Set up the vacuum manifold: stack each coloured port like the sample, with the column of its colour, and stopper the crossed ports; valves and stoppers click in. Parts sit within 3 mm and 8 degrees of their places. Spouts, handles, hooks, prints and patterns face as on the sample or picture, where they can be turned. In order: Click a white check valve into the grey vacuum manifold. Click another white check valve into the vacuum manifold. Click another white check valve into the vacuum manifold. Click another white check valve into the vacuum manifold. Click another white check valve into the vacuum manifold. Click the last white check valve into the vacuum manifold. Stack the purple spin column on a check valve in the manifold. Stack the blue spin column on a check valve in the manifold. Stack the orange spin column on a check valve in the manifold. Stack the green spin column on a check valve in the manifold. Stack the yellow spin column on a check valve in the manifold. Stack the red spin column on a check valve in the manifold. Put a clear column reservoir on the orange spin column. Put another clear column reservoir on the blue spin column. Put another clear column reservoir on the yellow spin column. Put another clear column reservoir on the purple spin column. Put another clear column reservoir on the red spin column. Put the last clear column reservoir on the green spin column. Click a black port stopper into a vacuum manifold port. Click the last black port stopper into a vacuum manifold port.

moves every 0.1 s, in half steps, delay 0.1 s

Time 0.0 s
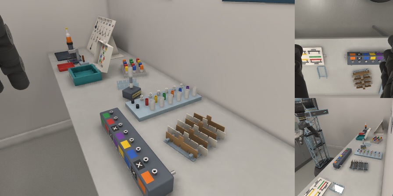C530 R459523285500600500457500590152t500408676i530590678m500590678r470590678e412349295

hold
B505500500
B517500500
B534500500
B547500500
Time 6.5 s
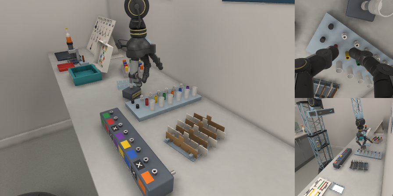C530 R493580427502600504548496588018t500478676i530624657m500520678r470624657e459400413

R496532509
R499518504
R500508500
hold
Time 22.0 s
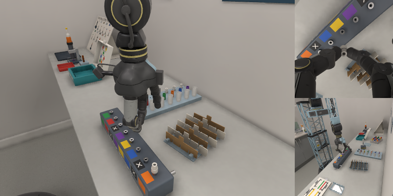C530 R493576349501600504529495596006t500484675i530596676m500514678r470596676e476392344

R496522468
hold
R500504498
hold
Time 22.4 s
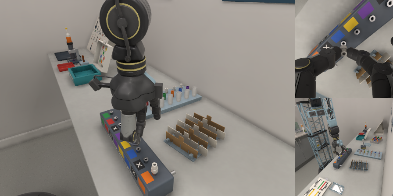C530 R492579343501600504529496596006t500484675i530595677m500514678r470595677e477396336

R500500500
R500502500
R500510500
R500518500
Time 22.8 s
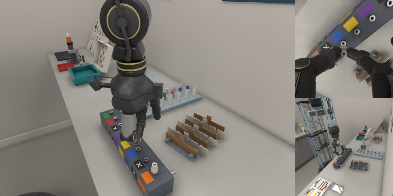C530 R492580343501600504529496596006t500484675i530595677m500514678r470595677e477396337

R500522500
R502520500
R502516500
R500512500
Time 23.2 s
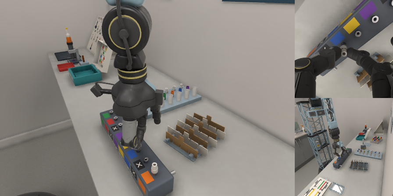C530 R492584343501600504529496596006t500484675i530595677m500514678r470595677e478400337

R498508500
hold
hold
hold
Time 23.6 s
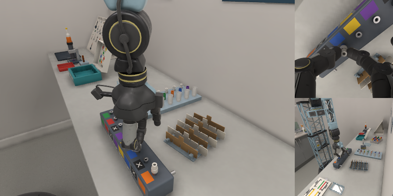C530 R492585343501600504529496596006t500484675i530595677m500514678r470595677e479401337

R498508501t500514494m500478490
R498518501m500477489
R498524500
R496530501i500501499r500501500
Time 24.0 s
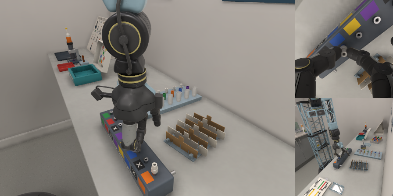C530 R492586343502600504529496596005t500485675i530595677m500513677r470595677e479402337

R498530501t500510496i500503498m500483493r500503498
R498524501t500506498i500508496m500488497r500507496
R500508502t500503500i500512494m500493499r500511494
R500492500i500513493r500513493
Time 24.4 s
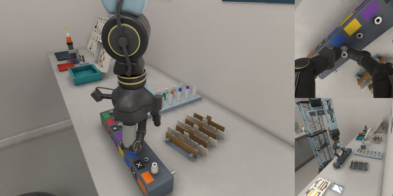C530 R492587343502600504529496596007t500485674i530599674m500515676r470599674e479403337

R500492500i500511493r500512493
R500494500i500508495m500492498r500509495
Rt500506498m500491497
Rt500507497i500502499m500490496r500501499
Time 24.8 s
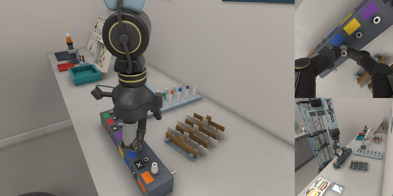C530 R492585343501600504529496596007t500483676i530613666m500514678r470614666e478401337

Rt500506498i500499500m500492497r500500499
R500498500t500502499m500497499r500500499
Rt500499500m500501500r500501499
R500500500r500499501
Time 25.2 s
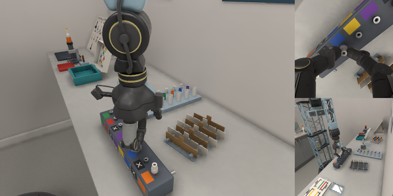C530 R492585343501600504529496596009t500483676i530612666m500515678r470614665e479401337

Rt500499500i500501500m500501500r500500501
Rt500499500m500501500
R500496500t500496500m500503500
R500482500t500495500m500504500
R499468504t500496500i500503498r500503497
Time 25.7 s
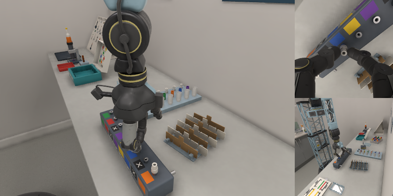C530 R492585343501600504529496596012t500481676i530613666m500517678r470614666e478401337

R503466519i500507494r500506495
R509470539i500509493r500505496
R515478565i500508494r500506495
R518484585i500505496r500505496
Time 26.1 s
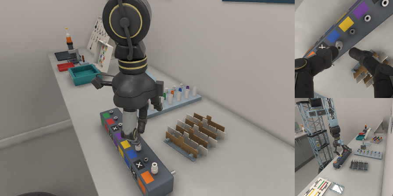C530 R493579347501600504529496596019t500478676i530619662m500520678r470615665e477395340

R521490600500500502500i500502498r500505496
R525494609501500502500i500501499r500505496e494498599
R525496615501500502500r500505496e491504605
R525498615501500502500r500505496
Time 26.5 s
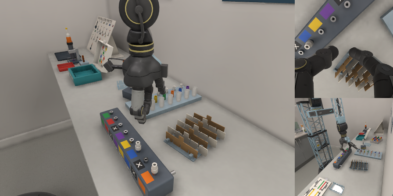C530 R497576366500600504529496596019t500477676i530624658m500520678r470620661e476394358

R524500613
R526502613501500502500
R526504613501500502500
R526506613501500502500
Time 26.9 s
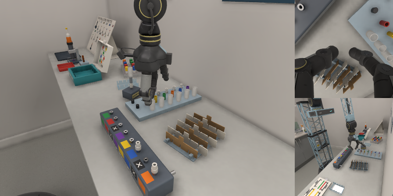C530 R502576390498600505529496596019t500477676i530624657m500520678r470624657e473396378

R524508613501500502500
R524510613501500502500
R524514613
R525518609
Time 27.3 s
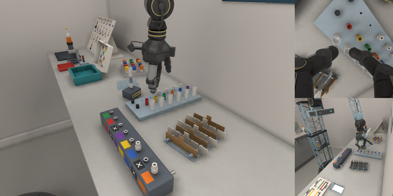C530 R507578414496600506529496595019t500477676i530624657m500520678r470625657e469402395

R522522596500498500500
R518524579501500502500e483548551
R509526554502500500500e489542536
R507524531e496530517
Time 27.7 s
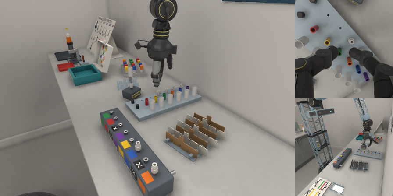C530 R511582434494600506529496596019t500477676i530624657m500520678r470625657e464412409

R501516511
hold
hold
hold
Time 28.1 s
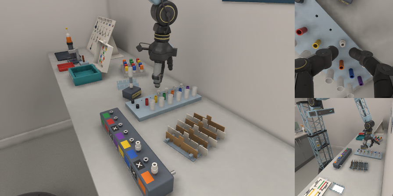C530 R512586438495600506529496596019t500477676i530624657m500520678r470625657e464416412

R502518499
R502536499
R500548498
R502544500
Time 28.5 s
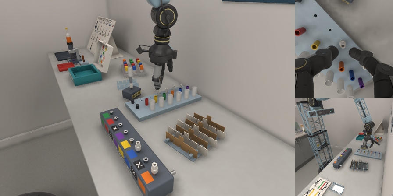C530 R512589438495600506529496596019t500477676i530624657m500520678r470625657e464419411

R500536498
R500526498
hold
R500504500
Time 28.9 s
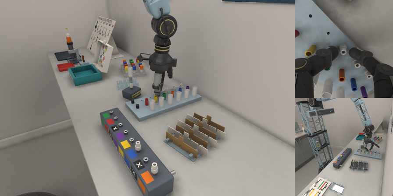C530 R512597438495600506529496596019t500477676i530624657m500520678r470625657e465426411

hold
hold
R500502500t500504500m500496500
Rt500506500m500494500
R498502500
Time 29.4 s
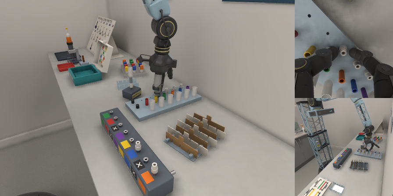C530 R513598438495600506529495596018t500478676i530624657m500519678r470625657e465427411

Rt500501499m500498499
Rt500505497i500498502m500491496r500497502
R500498500t500510496i500493506m500484493r500493506
R500488500t500514495m500480491r500493506
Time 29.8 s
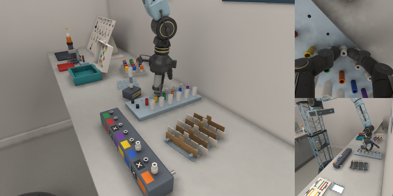C530 R512598438495600506529495596010t500482675i530624658m500515678r470623658e465427411

R500472498t500513495i500492506r500492506
R498458491t500511496i500492506m500484493r500492506
R495450480t500506498i500492506m500489496r500492506
R486448457t500503499i500492505m500494498r500492505
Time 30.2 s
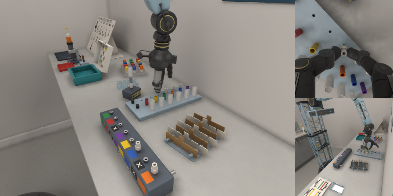C530 R512592437495600506529495596008t500483675i530614666m500514678r470613666e465422411

R481446436i500497502r500496502
R475452416500500502500r500500499
R472460403i500503498r500504498
R470470396
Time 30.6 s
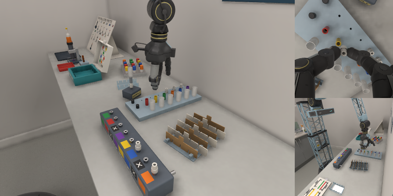C530 R508581423495600506529495596009t500482676i530610669m500515678r470609668e467408403

R468474395i500503498r500503498
R468480395
R469484393
R469488393
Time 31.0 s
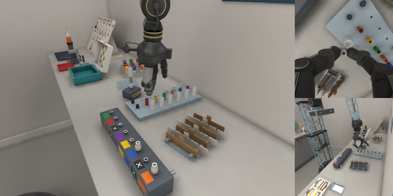C530 R502576401495600506529495596009t500482676i530612667m500515678r470612667e471398387

R467490393
R467494393
R467496391
R467500393
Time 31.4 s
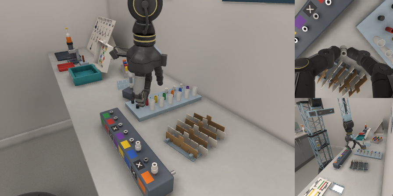C530 R495575379495600506529495596009t500482676i530613667m500515678r470613666e474393369

R468504395
R472510406
R476516420
R484520447
